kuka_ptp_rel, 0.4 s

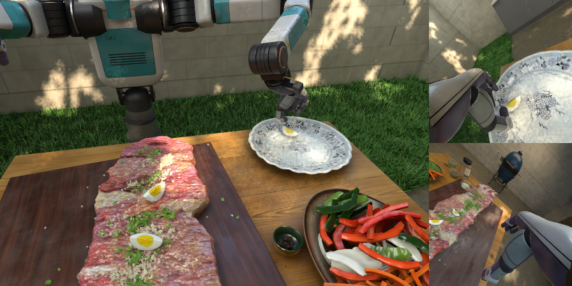R joints 105 39 -63 99 69 -100 52, 588 -146 1112, 0 0 -100, 100 0 0, 93, tips 15 -10 122, 21 103 119, 4 105 123, -13 105 119, -28 101 98. L joints 121 74 -125 116 77 -111 156, 398 444 854, 0 0 -100, 46 -89 0, 20, tips 16 -21 105, 17 -76 105, 6 -36 87, -9 -31 79, -18 -32 70. Torso joints 292. Camera 1031 99 1250, -81 16 -57, 20 98 0

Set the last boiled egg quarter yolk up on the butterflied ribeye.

R: PTP_REL {A1 -0.02, A2 -0.07, A3 -0.03, A4 -0.11, A5 -0.03, A6 0.04, A7 -0.05}
L: PTP_REL {A1 -1.97, A2 -1.11, A3 -0.05, A4 -1.96, A5 0.75, A6 1.35, A7 2.18}
